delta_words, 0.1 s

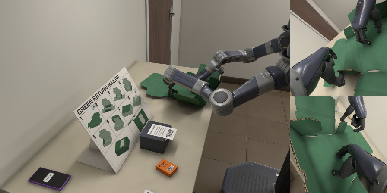R 314 724 1258, 0 100 0, -100 0 -7, 48, tips 14 13 125, 24 78 125, 6 75 125, -10 40 66, -21 39 59. L 138 680 1220, -6 96 27, -16 26 -95, 34, tips 15 -13 109, 15 -81 110, 6 -44 74, -10 -40 66, -22 -39 59. Base. Camera 742, -1 51 86, 100 2 0

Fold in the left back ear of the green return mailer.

R down 16 away 1 tipaway 0 close 19t502520498i500498501m499496500r500500500l500500500 L left 1 down 1 away 1 tipaway 0 close 1t500500500i500500500r500500499l501500499 B500500500
